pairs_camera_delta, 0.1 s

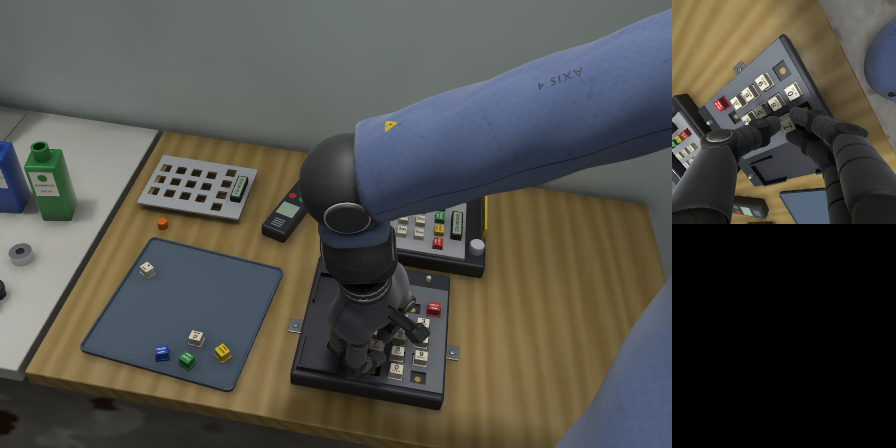R 56 158 889, 13 52 85, -71 64 -29, 7, tips 0 -15 176, 15 15 178, -15 13 178. Base. Camera 806, 6 -70 -71

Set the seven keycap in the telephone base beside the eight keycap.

position x=-1 y=+1 z=+0 rotation rx=+1.3 ry=-3.2 rz=-3.7 grip=-7 thumb thumb_x=+0 thumb_y=+3 thumb_z=-1 index index_x=+0 index_y=-3 index_z=-1 middle middle_x=+0 middle_y=-1 middle_z=+0 | base forward=+0 left=+0 turn_left=+0.0
